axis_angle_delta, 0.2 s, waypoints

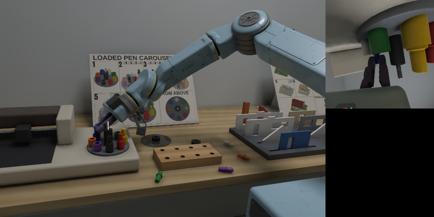R 473 509 91, -22 79 -58, -96 -27 0, 10. Camera -221 527 358, 92 -27 -29, -27 -96 4

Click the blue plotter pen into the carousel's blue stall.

position: -0.1 0.0 0.3; rotation: -0.96 0.28 -0.02 0.6; gripper: 0.0
